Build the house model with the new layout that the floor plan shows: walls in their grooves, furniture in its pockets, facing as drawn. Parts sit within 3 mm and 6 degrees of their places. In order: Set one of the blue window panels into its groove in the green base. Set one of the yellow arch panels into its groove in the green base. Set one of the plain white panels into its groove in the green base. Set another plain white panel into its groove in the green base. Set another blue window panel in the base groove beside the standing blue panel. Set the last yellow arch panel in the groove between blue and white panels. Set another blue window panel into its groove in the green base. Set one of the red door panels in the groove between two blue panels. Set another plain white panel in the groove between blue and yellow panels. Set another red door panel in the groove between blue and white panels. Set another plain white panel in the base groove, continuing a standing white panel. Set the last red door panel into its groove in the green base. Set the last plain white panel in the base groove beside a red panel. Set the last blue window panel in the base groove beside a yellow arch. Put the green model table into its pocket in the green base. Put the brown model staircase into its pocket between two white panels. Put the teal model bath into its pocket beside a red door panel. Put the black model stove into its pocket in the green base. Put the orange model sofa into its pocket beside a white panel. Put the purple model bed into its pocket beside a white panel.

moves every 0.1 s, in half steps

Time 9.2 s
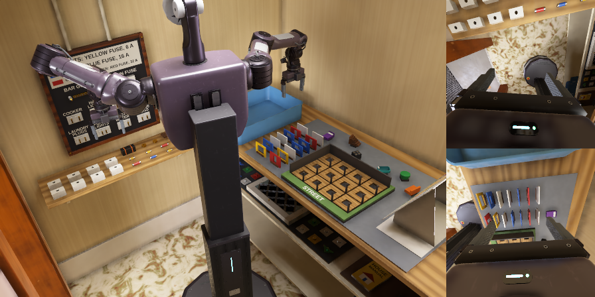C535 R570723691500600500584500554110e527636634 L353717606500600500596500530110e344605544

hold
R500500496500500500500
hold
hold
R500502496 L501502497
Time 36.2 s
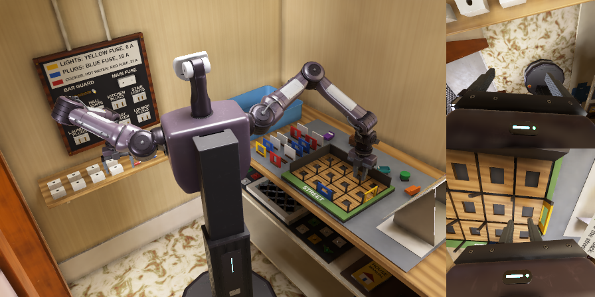C535 R625774574500600500571500429029e572661605 L353766606500600500596500530110e344653545

R452498574501474502500
R453498571501474502500
R454498573500474500500
R452498574500474500500
R452498574502472499500
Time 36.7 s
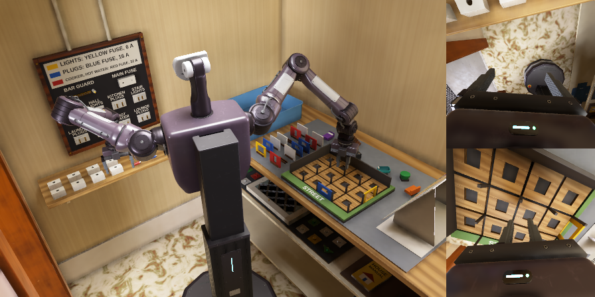C535 R612774595500600500586500449029e558656616 L353766606500600500596500530110e344653545

R454498573502472499500
R454498573500474500500
R452498574500474500500
R452498574501474502500
R455498574501474502500
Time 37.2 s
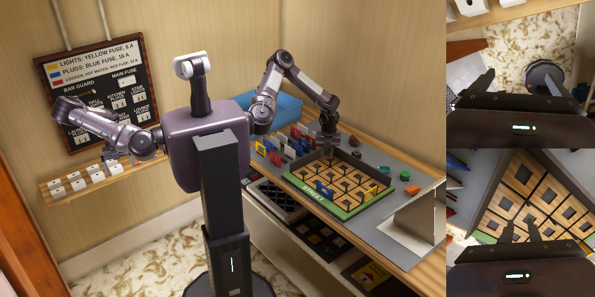C535 R599774616500600500596500474029e544653623 L353766606500600500596500530110e344653545

R455500574500474500500e454494513
R452500574500472500500e458496511
R452498574500472500500
R454498573500474500500
R455498574500474500500
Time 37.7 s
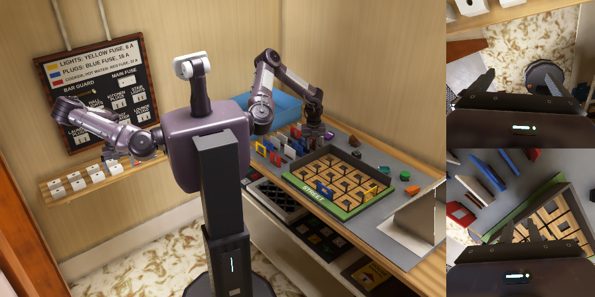C535 R586774638500600499600500500029e531653626 L352766606500600500596500530110e344653544

R455498574500474500500
R454498573503474501500
R452498574503474501500
R452498574500472500500
R454502573500472500500e483514507
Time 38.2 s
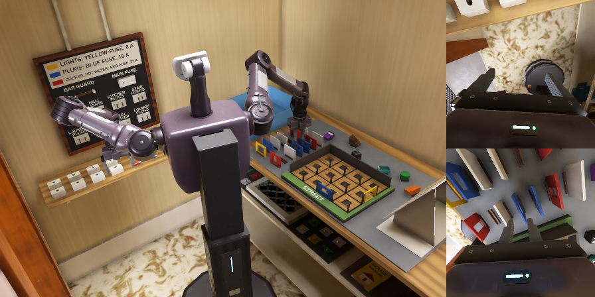C535 R572774659500600500597500526029e522656629 L352766606500600500596500530110e344653544

R454512573500474500500
R457524573500474500500e484546516
R457542573503474501500e478574522
R458556568503476501500e482592522
R465558555500480500500e488590516
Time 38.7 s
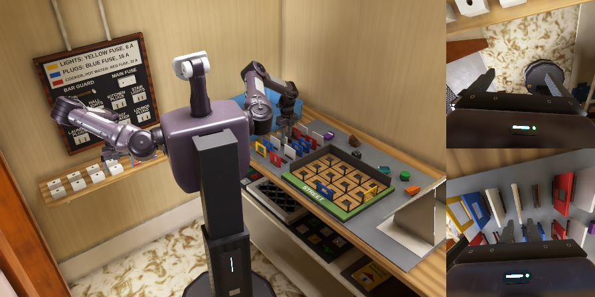C535 R560783680500600500587500549029e517671633 L352766606500600500596500530110e344653544

R475548537500486500500e500578507
R488530519501492502500e503552505
R496514505
hold
R501498497502500499500
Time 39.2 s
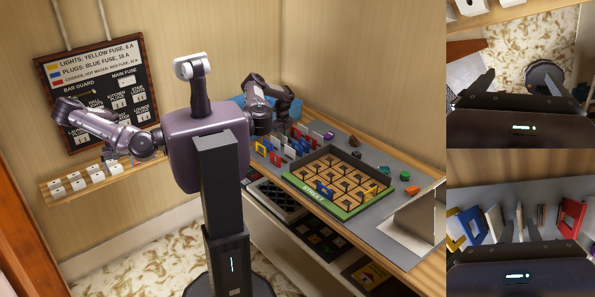C535 R556791685500600499584501555029e517682634 L353766605500600500596500530110e344653544

hold
hold
R501498497500500500471
hold
hold
hold
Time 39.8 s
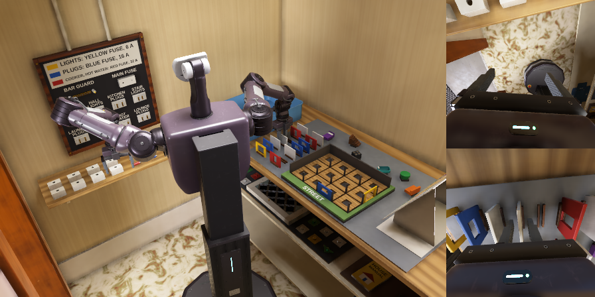C535 R556791685500600500583500555029e516682634 L352766606500600500596500530110e344653544

hold
hold
hold
hold
hold
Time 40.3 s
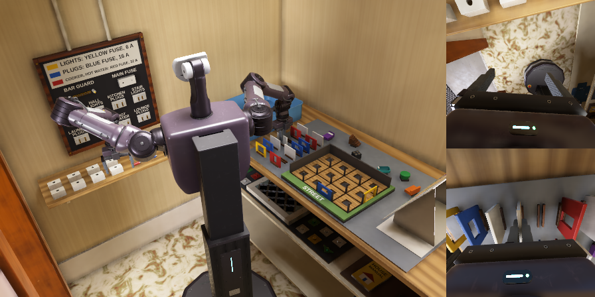C535 R556791685500600500584500555005e516682634 L352766606500600500596500530110e344653544

R499490498
R501478497
R505452488500504500500
R512430477500510500500
R521418460500518500500
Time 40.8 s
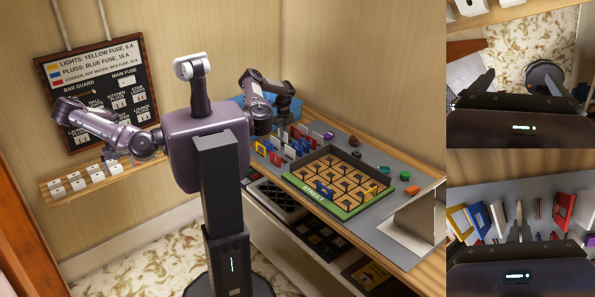C535 R558781683500600500585500552005e514675634 L353766606500600500596500530110e344653544

R531418445500526500500
R534434439500530500500
R536456435498532501500
R538478434498532501500
R538494434498530501500
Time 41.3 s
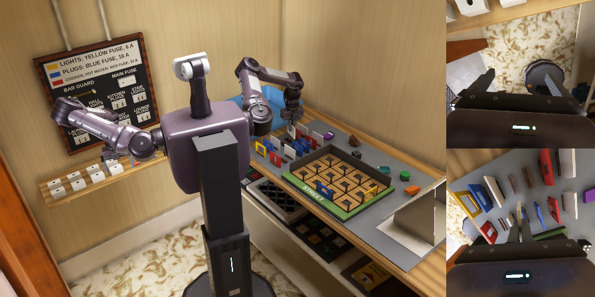C535 R567766667500600500597500526005e512662631 L352766606500600500596500530110e344653544

R538498434500532500500
R538500434500532500500
R538498434500532500500
R536498435500532500500
R536500435499530498500
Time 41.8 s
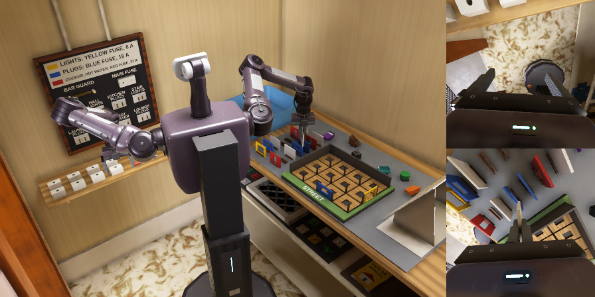C535 R578766649500600500600500495005e516659630 L352766606500600500596500530110e344653544

R538500434499530498500e530490499
R538498434500532500500e537488497
R538498434500532500500
R536500435500532500500
R536498435500532500500
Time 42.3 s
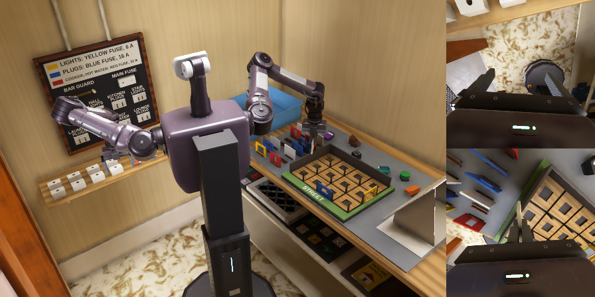C535 R588766631500600500594500465005e525657629 L353766606500600500596500530110e344653544

R536498435498530501500
R538498434498530501500
R538498434497532502500
R537498437497532502500
R537498437497532502500
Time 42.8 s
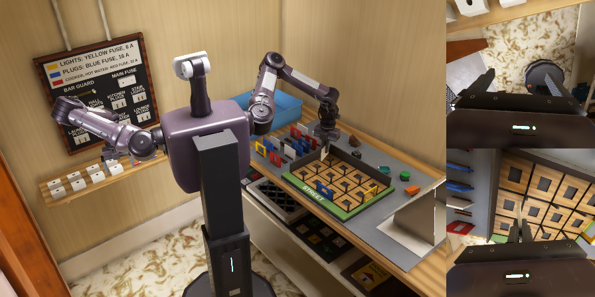C535 R599766614498600498579500438005e538657626 L353766606500600500596500530110e344653544

R538498434495532503500
R536496435496530505500
R535496441496528505500
R528498452496524505500
R521500465498516504500
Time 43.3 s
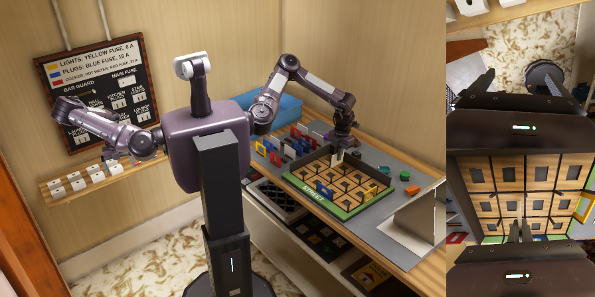C535 R609766598493600495558500419005e553658621 L353766606500600500596500530110e344653545

R511502480497508502500
R502506492498504501500
R498510497
R501512497
R501510497
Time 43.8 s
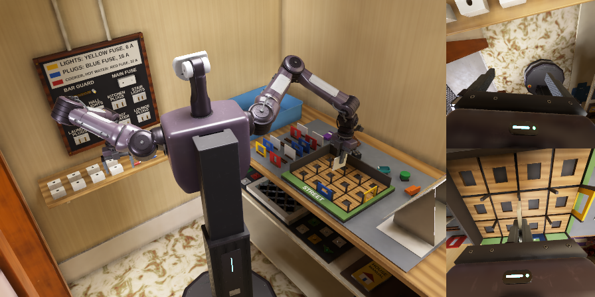C535 R610768595491599494555500416005e556660619 L353766606500600500596500530110e344653545

hold
R499500498
hold
hold
R500508500
R500516500500498500500
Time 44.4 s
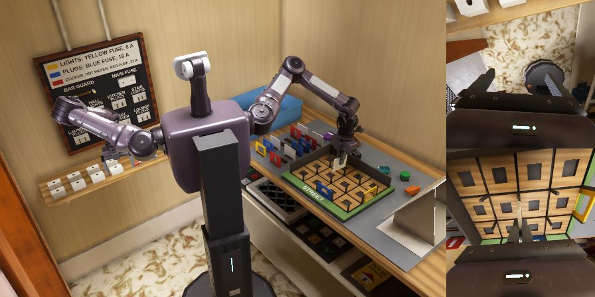C535 R610770595491599494555500416005e557661619 L353766606500600500596500530110e344653545

R503512501
R504508500502500499500
R500524496507500492500
R496546493510500485500
R495558496507500489500
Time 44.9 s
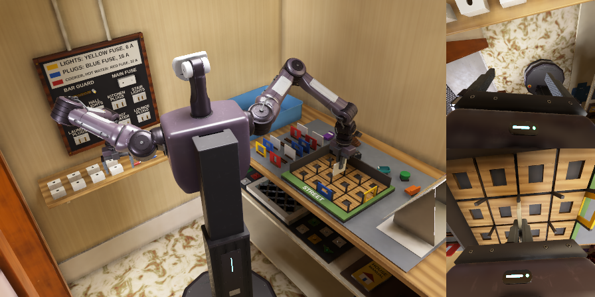C535 R610777595497600498556500417005e558663619 L352766605500600500596500530110e344653545

R498560497503500494500
R500538496
R500512496
R499500498
R497498499
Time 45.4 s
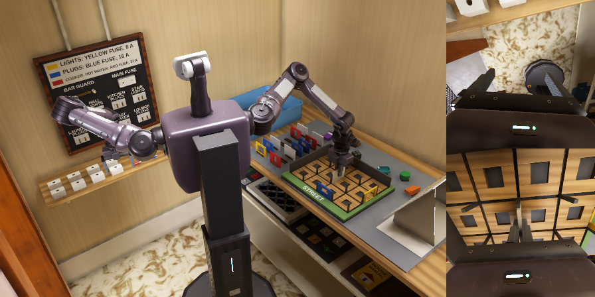C535 R610786595500600500555500417005e560667619 L353766606500600500596500530110e344653545

R495498503
R496498505
R496498505
R496500505503498501500
R498506501
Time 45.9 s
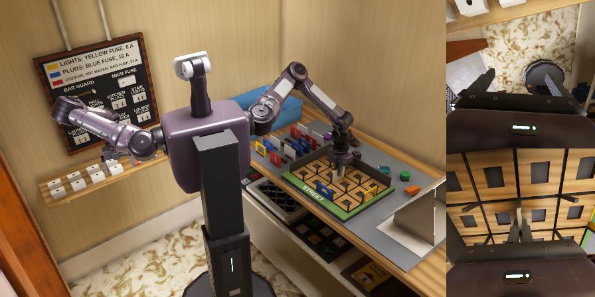C535 R610786595500600499555499417005e559667619 L353766606500600500596500530110e344653545

R501512497
R500510496
hold
hold
R499500498
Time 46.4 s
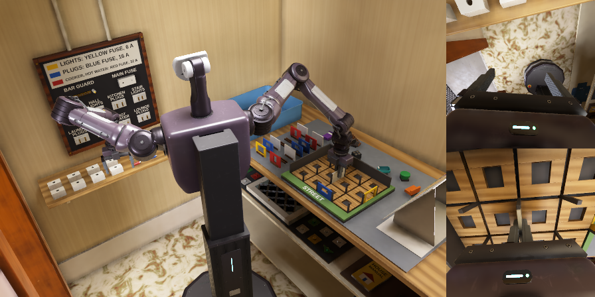C535 R610788595500600500556500417005e561668619 L353766606500600500596500530110e344653545

R499500498500500500524
hold
hold
hold
hold
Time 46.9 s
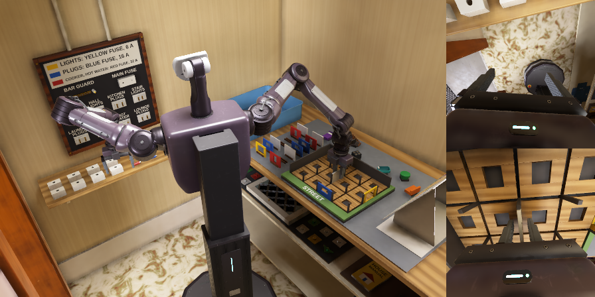C535 R610788595500600500556500417029e561668619 L353766606500600500596500530110e344653545

hold
R501496497
R499486498
R497470499
R495444503500498500500
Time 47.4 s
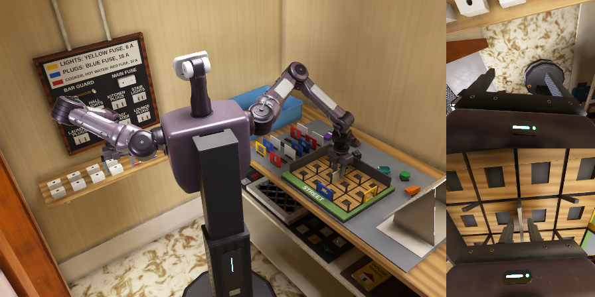C535 R610785595500600500556500417029e559667619 L353766606500600500596500530110e344653545

R488428511500492500500
R475446528500482500500
R461472548500474500500
R452490560500468500500
R447498565500464500500e440488521
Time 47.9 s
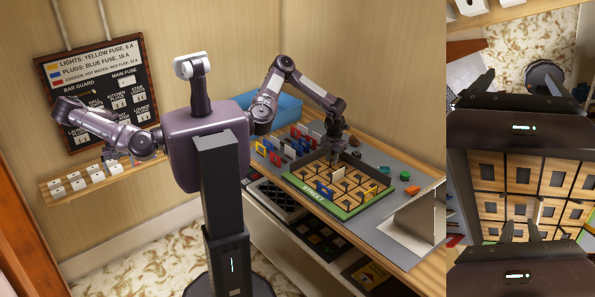C535 R602774606500600500571500429029e545660625 L353766606500600500596500530110e344653545

R447500568501462502500
R447498568501462502500
R447498565500462500500
R446498566500462500500
R446500566500464500500
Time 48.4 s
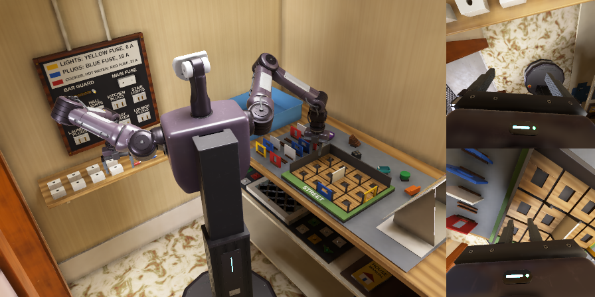C535 R587774625500600500592500460029e528659629 L353766606500600500596500530110e344653545

R447500568500464500500
R448498567500462500500
R448498567501462502500
R447498568501464502500
R447498568502464499500
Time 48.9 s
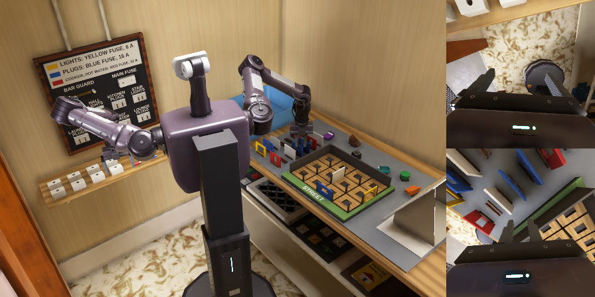C535 R572774644500600499600500494029e514660630 L352766606500600500596500530110e344653544

R447500568502462499500e464504498
R447500568500462500500
R448500567500464500500
R448508567501464502500
R448530567501464502500
